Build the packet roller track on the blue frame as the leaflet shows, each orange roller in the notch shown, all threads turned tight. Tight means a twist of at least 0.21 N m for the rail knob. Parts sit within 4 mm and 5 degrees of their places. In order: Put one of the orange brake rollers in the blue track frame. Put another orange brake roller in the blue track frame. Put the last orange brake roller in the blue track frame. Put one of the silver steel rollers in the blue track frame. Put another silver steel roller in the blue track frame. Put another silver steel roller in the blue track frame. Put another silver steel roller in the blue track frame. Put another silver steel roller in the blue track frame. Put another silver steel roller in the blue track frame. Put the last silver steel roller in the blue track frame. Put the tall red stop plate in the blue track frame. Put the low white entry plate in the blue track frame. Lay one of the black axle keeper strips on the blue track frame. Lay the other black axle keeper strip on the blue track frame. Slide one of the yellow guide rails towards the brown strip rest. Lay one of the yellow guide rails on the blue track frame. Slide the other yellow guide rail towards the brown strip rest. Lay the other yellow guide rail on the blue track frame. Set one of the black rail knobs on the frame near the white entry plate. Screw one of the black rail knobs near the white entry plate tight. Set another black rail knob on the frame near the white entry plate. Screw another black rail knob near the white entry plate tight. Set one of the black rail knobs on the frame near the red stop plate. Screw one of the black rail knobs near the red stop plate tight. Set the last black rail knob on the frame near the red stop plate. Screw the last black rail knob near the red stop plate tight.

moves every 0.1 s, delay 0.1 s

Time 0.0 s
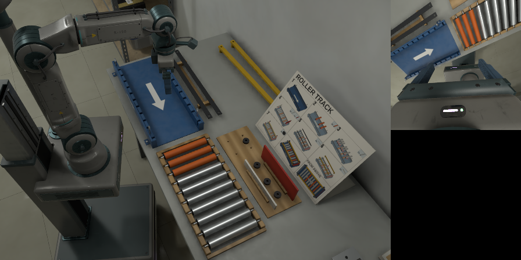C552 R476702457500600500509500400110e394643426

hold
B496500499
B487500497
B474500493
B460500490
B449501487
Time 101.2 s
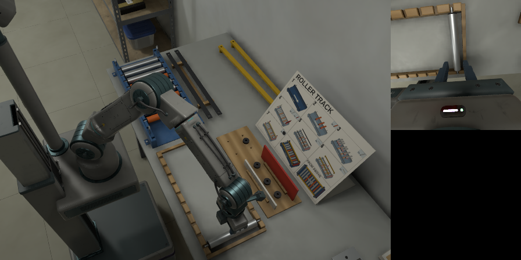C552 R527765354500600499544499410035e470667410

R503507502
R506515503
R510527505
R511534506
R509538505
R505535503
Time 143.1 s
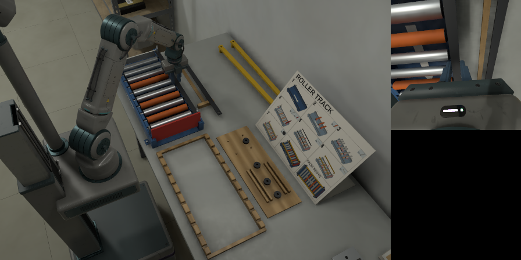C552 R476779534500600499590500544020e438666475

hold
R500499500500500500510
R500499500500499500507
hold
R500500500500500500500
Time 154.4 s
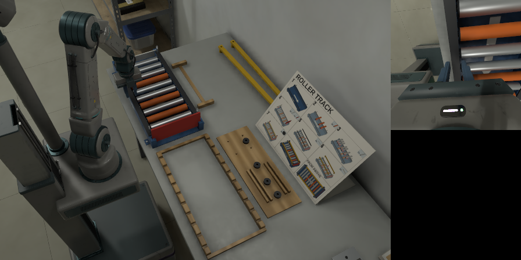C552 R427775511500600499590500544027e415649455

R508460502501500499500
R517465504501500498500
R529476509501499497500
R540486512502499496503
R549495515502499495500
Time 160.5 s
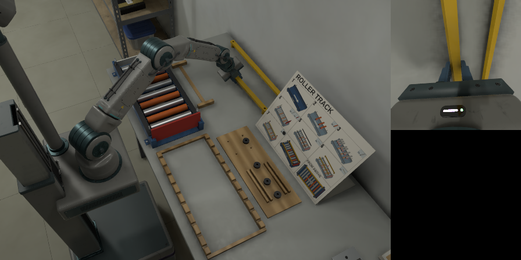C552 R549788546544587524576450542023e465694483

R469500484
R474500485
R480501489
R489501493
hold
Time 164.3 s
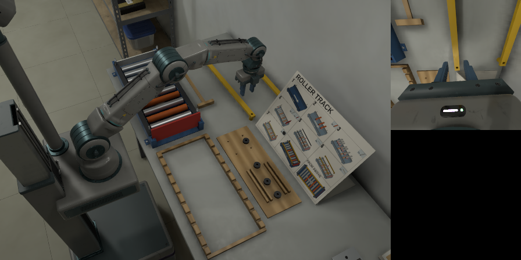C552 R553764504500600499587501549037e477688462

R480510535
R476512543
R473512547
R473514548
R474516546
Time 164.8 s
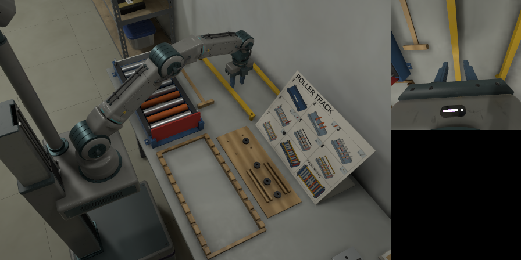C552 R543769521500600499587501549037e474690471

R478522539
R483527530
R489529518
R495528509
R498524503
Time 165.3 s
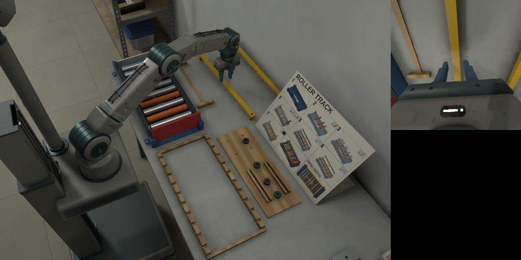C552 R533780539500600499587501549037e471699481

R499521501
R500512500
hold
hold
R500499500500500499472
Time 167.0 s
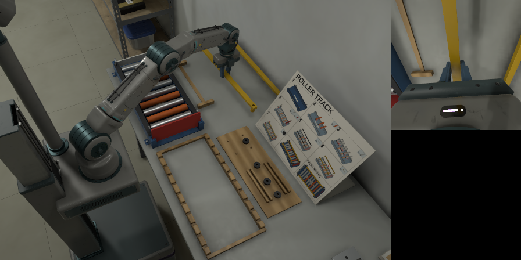C552 R532771540500600499587500549021e469695480

R466469497
R453482495500501500500
R445491494500501500500
R440497494
R439498493499502501500
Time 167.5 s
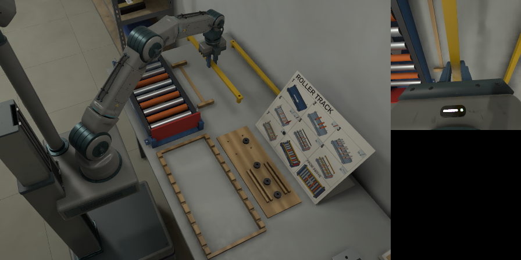C552 R514757538501600500588499547021e455676475

R440499493
R441499494
R447501495500501500500
R456503495
R472508496
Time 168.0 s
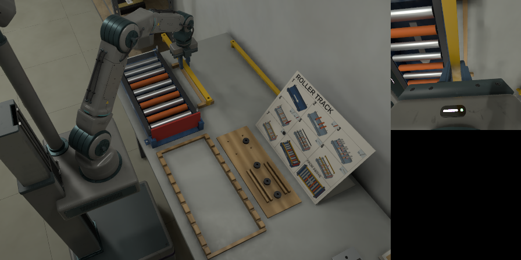C552 R482757535501600500590500544021e437660468

R486511498
R495509500
R498504500
hold
R500500499
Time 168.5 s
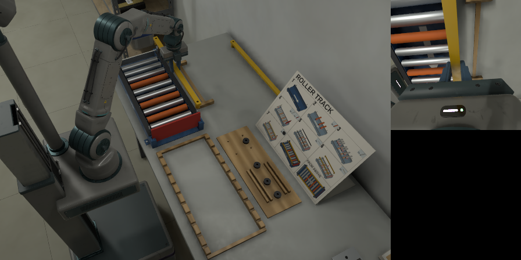C552 R476761534500600499590500544021e436660468

R500500500
hold
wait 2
R500502500
R500506500
R500508499
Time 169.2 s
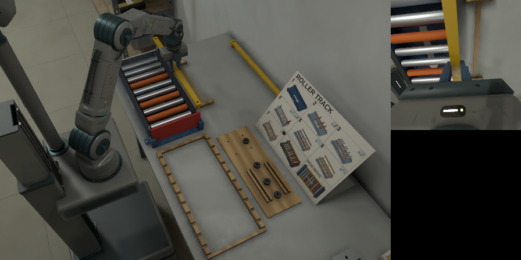C552 R476762534500600499590500544021e436660468

R500507499
R500504500
hold
hold
hold
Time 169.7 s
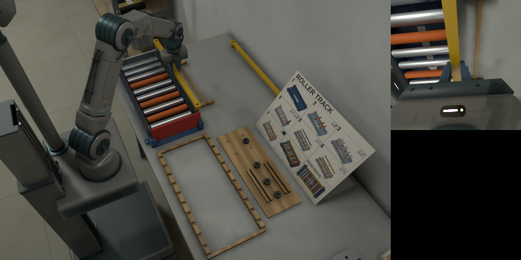C552 R476765534500600499590500544021e437661469

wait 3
R500505499
R500511499
R500517500
R501518500
R500516500
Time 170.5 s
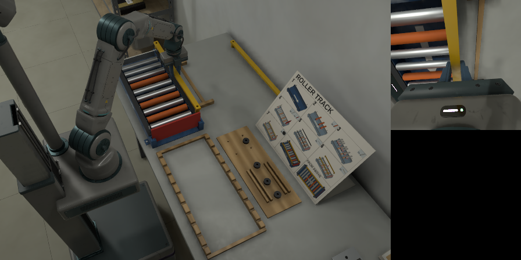C552 R476770534500600499590500544021e438663471

R500511499
R500505499
hold
hold
hold
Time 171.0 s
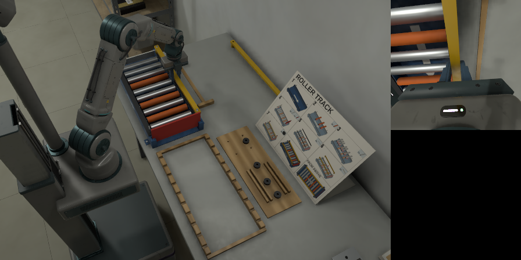C552 R476774534500600499590500544021e439664472

R500500500500501500511
hold
hold
hold
R500495500
R500488500
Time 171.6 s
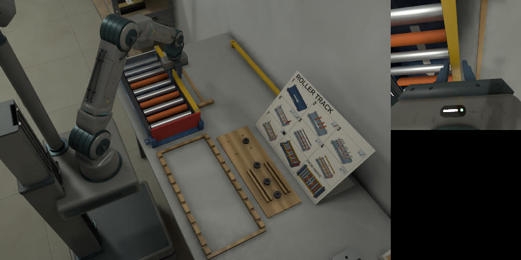C552 R476774534500600499590500543032e439664473

R501477500
R504467499500500499500e491490490
R512465500501500498500e493491490
R522470501502499497500e499495493
R535481501502499495503
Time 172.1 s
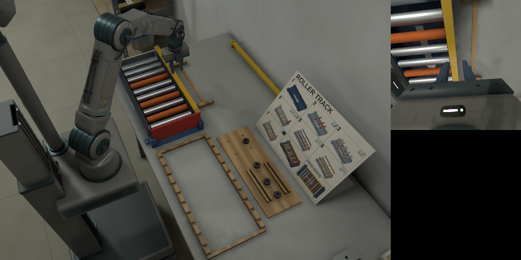C552 R480759534503600501590497544032e436660468

R547490501503500494500
R555497502504500492500
R559500502504500492500
R559500502504500491500
R560499502504500491500
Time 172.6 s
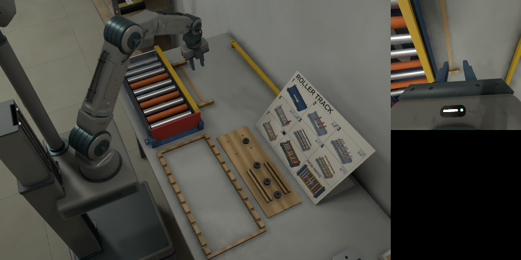C552 R504757535514599506589485544035e443663469

R560499502505500491503
R559499502505500491500
R559500502505499491500
R559499502504499491500
R560499502505500491500
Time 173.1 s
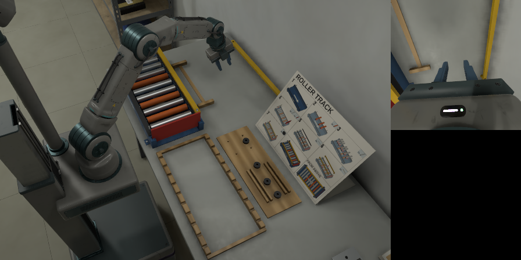C552 R538757536530594514584467543038e458674471

R559499502505500491500
R557499503505500491503
R552499503504500492500
R543499502503500493500
R532499501503500495500
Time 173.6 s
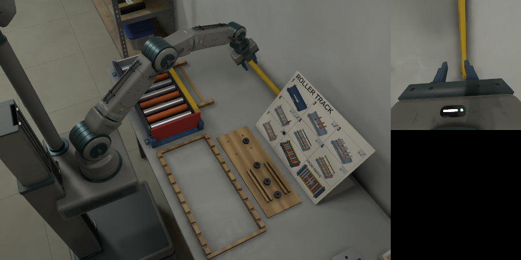C552 R563756537541589520579454540041e469686472

R519499501502500497500
R508500500501500498500
hold
hold
hold
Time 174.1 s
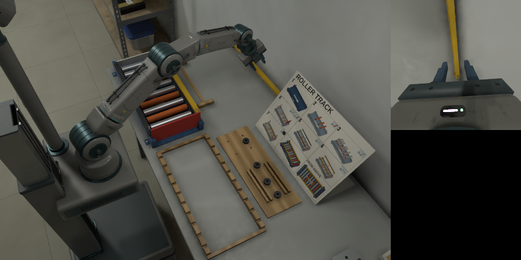C552 R570756537545587522577450539041e473691473

B504500500
B512500500
R501500501 B520500500
B518500499
hold
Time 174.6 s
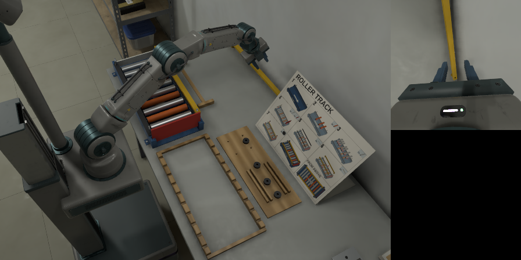C552 R575756540545587522577450540041e477691475

hold
hold
hold
hold
hold
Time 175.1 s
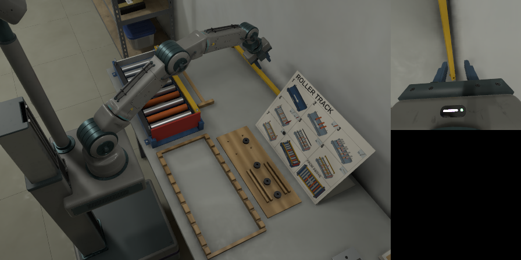C552 R576756540545587522577450539041e479692475

R499506500 B500500500
R499513500
R499522500
R500526500
R500524500
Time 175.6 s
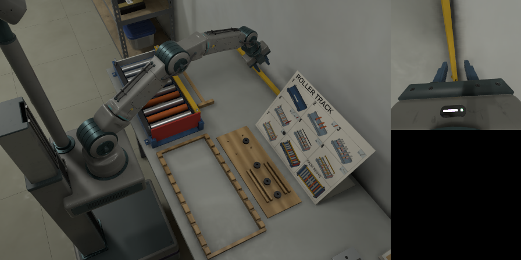C552 R575762540545587521577450539041e479692476

R500517500
R499509500
R500505500
hold
hold
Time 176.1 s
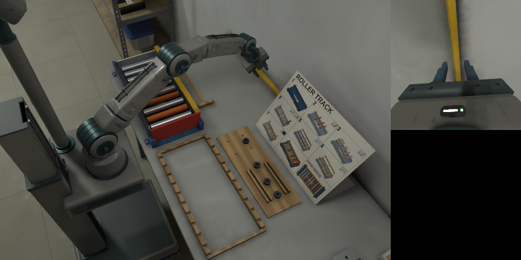C552 R575769540545587522577450539041e480695477

hold
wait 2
R503506502500500500497
R507514503500500500496
R512526506
R515532507
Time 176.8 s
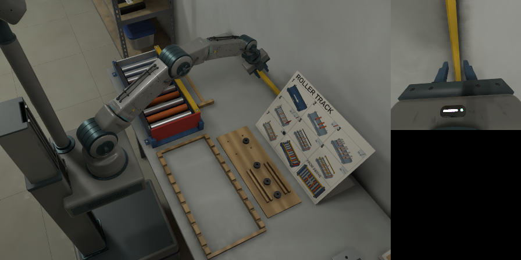C552 R577773541545587521577450539037e481698477

R515532508
R514528507
R512522506
R509518505
R505510503
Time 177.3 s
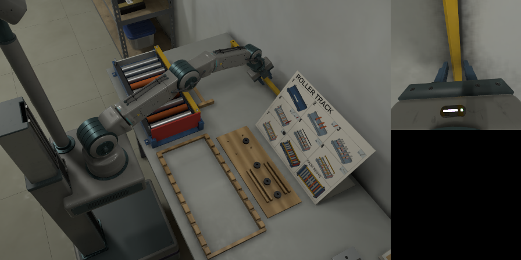C552 R584787544545587521577450540037e488717480

hold
hold
R500500500500500500473
hold
hold
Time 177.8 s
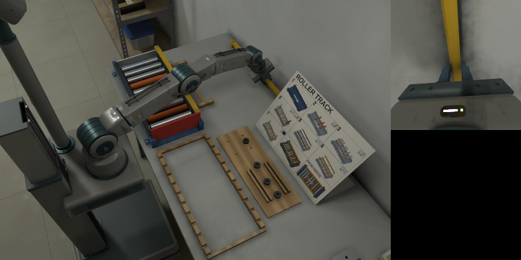C552 R585788545545587521577450539024e488722481

hold
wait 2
R493499496
R485498492
R475498488
R470498486
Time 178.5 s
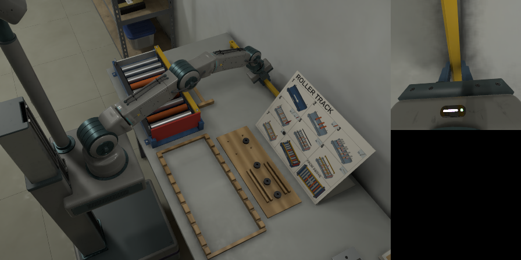C552 R582788543545587521577450539023e487715480

R468498483
R468498483
R468499484
R467499485
R468499483
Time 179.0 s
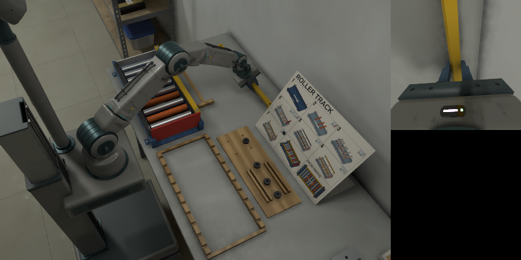C552 R567788535545587521577450540023e478693478

R468499483
R468500484
R469500484
R473501486
R479501490
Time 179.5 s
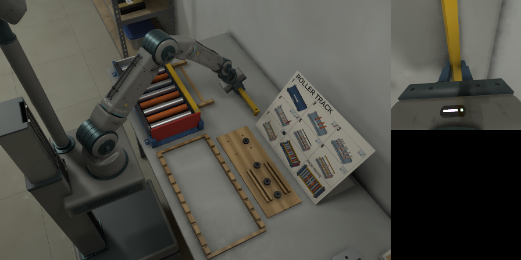C552 R551788527545587521577450539023e468680476

R488501495
hold
R500500499
hold
hold
hold
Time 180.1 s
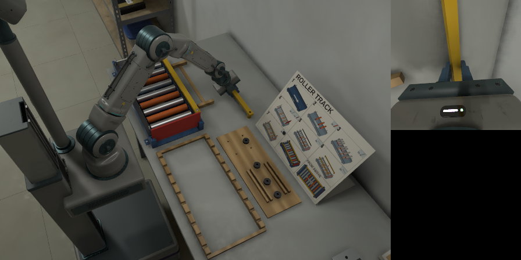C552 R545788524545587522577450539023e465677475

R500501500500499500517
hold
hold
hold
R500495500
R500487500
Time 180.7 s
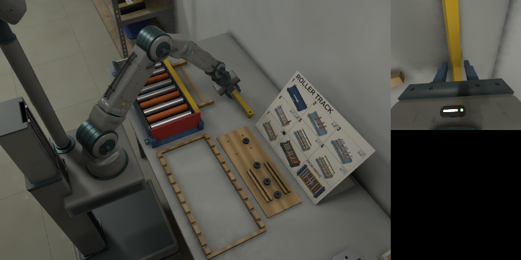C552 R545788524545587522577450540040e465676475

R500474500
R500461500
R501452499500500501500e486479485
R501450498500500502500e487480483
R502458495498500504500e494486483
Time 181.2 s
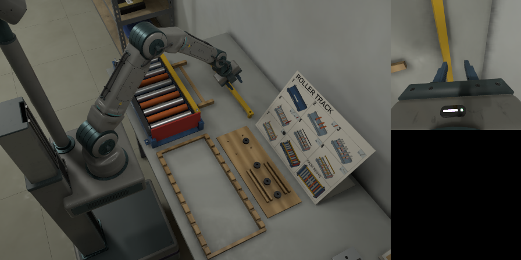C552 R545771524544587522577451540040e461670470

R505471490496500507500
R508483484494500511497
R510494479493500514500
R510499475492500517500
R511501473491500518500
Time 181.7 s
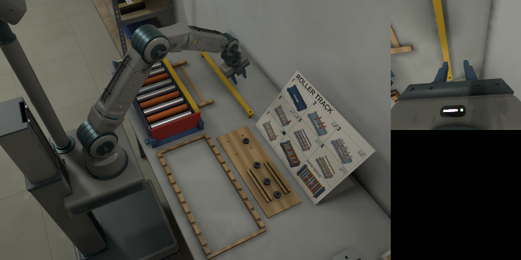C552 R548760517529595514584468543037e464667463

R510502475491500517500
R509503478492500515500
R507504483494500512500
R505507488496500508500
R502508494498501504500
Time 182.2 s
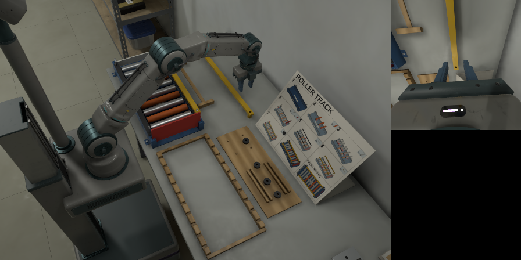C552 R553761506503600501589497545037e477678462

R500506497499500502500
hold
hold
R501500500
hold
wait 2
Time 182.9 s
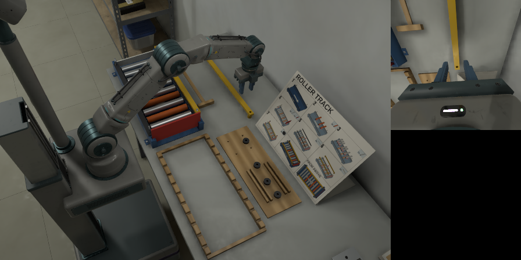C552 R553763505500600500589500545037e480681462

R496502507
R492504516
R486507528
R482509536
R477512544
R475513549
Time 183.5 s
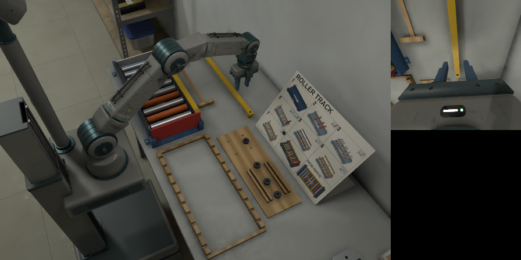C552 R548766514500600499589500545037e478683467

R475514550
R476515548500501500500
R479521540
R484527531
R491530519
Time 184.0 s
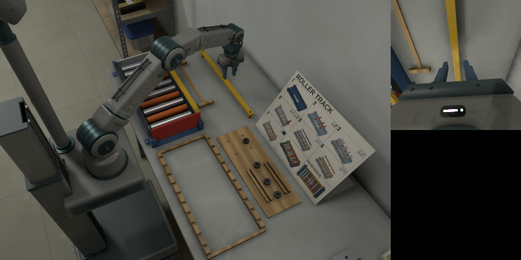C552 R536774538500600499589500545037e474691480

R495528511
R498524504
R499520501
R500512500
hold
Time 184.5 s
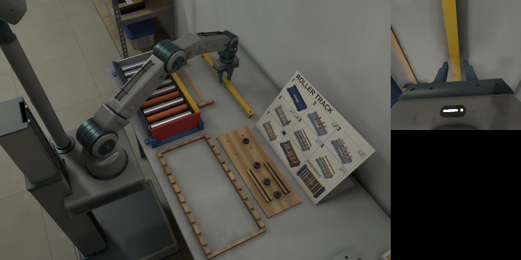C552 R533788544500600499589500545037e475699485

hold
R500500499500500500472
hold
hold
R500500500
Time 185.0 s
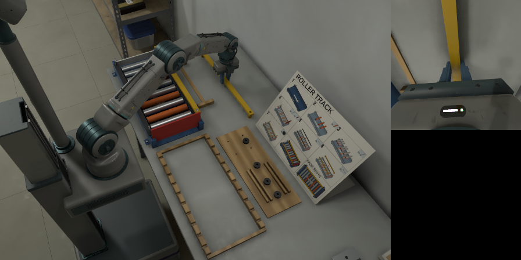C552 R534789544500600499589500545021e475699485

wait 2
R500492500
R500483500
R500468500
R500457500
R497449499
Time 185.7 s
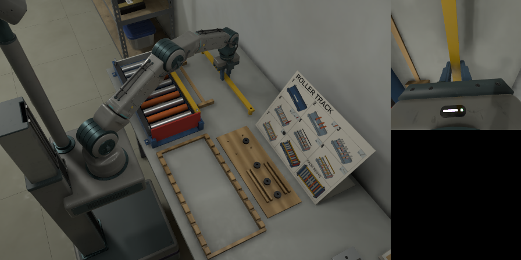C552 R534780544500600499589500545021e475697484

R493448497e488477494
R484455495e483471493
R473466492
R461479488
R452488485
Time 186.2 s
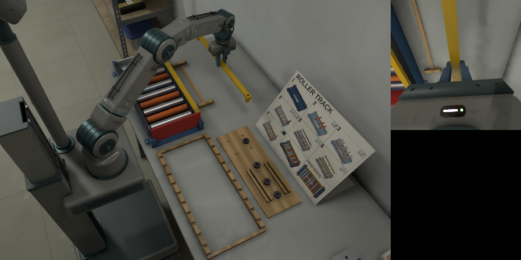C552 R526759542501600500590500545021e467683480

R447495484
R446498483
R445499483
R445499483
R445499484
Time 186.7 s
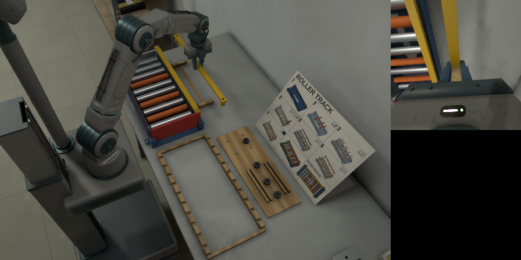C552 R496757533501600500590500544021e448661468

R445499484
R445499484
R445499483
R446499483
R445499483
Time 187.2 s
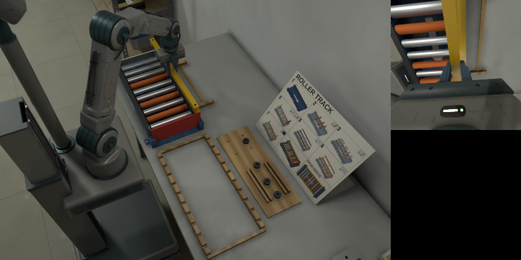C552 R471757525501600500590500544021e436653460

R445499483
R446499484
R451499485
R458501487
R471505491500501501500
